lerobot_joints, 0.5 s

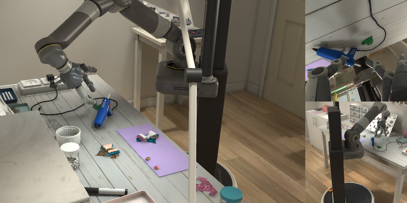R joints -24 50 34 75 -62 126 95, 412 335 858, -46 -44 -77, 26 -90 36, 56, tips 0 -41 176, 30 123 159, 0 38 178, -30 124 157. Torso joints 613. Base. Camera 74 1805 1478, 5 -92 -39, -100 -8 4
{"j1.pos": -23.6, "j2.pos": 50.1, "j3.pos": 33.5, "j4.pos": 75.5, "j5.pos": -62.0, "j6.pos": 125.5, "j7.pos": 94.9, "grip.pos": 37, "thumb_x.pos": 0.0, "thumb_y.pos": -40.8, "thumb_z.pos": 175.5, "index_x.pos": 30.3, "index_y.pos": 122.9, "index_z.pos": 158.6, "middle_x.pos": 0.0, "middle_y.pos": 38.5, "middle_z.pos": 178.0, "ring_x.pos": -30.3, "ring_y.pos": 124.5, "ring_z.pos": 156.8, "t1.pos": 613.1, "forward.pos": 0.0, "left.pos": 0.0, "turn_left.pos": 0.0}

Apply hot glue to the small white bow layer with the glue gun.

{"j1.pos": -20.3, "j2.pos": 40.6, "j3.pos": 47.0, "j4.pos": 91.7, "j5.pos": -64.8, "j6.pos": 104.1, "j7.pos": 78.1, "grip.pos": 37, "thumb_x.pos": 0.0, "thumb_y.pos": -40.7, "thumb_z.pos": 175.6, "index_x.pos": 30.3, "index_y.pos": 125.4, "index_z.pos": 156.2, "middle_x.pos": 0.0, "middle_y.pos": 38.4, "middle_z.pos": 178.0, "ring_x.pos": -30.3, "ring_y.pos": 124.6, "ring_z.pos": 156.8, "t1.pos": 612.5, "forward.pos": 0.0, "left.pos": 0.0, "turn_left.pos": 0.0}
